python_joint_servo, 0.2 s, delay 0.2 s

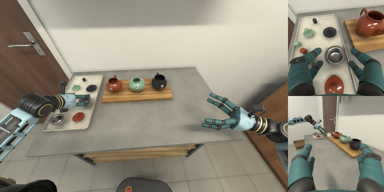R joints -23 42 24 118 127 -66 12, 407 -235 165, 39 92 -8, 92 -38 8, 112, tips 19 -66 131, 19 66 131, -19 66 131, -19 -66 131. L joints -27 56 24 129 45 -59 112, 479 386 85, 73 -1 -68, -2 -100 0, 69, tips 19 43 131, 19 -42 131, -19 -42 131, -19 42 131. Torso joints 612. Base. Camera 130 7 531, 67 6 -74, 9 -100 0
right.servo_j([-0.395, 0.740, 0.425, 2.053, 2.218, -1.160, 0.218])
right.gripper.move(0.112)
right.move_thumb(0.019, -0.066, 0.131)
right.move_index(0.019, 0.066, 0.131)
right.move_middle(-0.019, 0.066, 0.131)
right.move_ring(-0.019, -0.066, 0.131)
left.servo_j([-0.471, 0.977, 0.420, 2.247, 0.790, -1.025, 1.960])
left.gripper.move(0.069)
left.move_thumb(0.019, 0.043, 0.131)
left.move_index(0.019, -0.042, 0.131)
left.move_middle(-0.019, -0.042, 0.131)
left.move_ring(-0.019, 0.042, 0.131)
torso.move(0.612)
base.move(0.000, 0.000, 0.000)

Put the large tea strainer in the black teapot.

left.servo_j([-0.329, 0.989, 0.203, 2.108, 0.715, -0.931, 1.975])
left.gripper.move(0.059)
left.move_thumb(0.019, 0.039, 0.131)
left.move_index(0.019, -0.038, 0.131)
left.move_middle(-0.019, -0.038, 0.131)
left.move_ring(-0.019, 0.038, 0.131)
